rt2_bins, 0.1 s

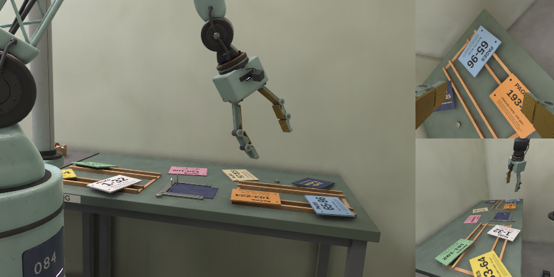R 557 438 204, 47 26 -85, -64 -57 -52, 129. Base. Camera 555 -562 369, -18 97 -17, 98 19 5

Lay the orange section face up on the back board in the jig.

0 125 129 125 121 120 136 68 128 128 128
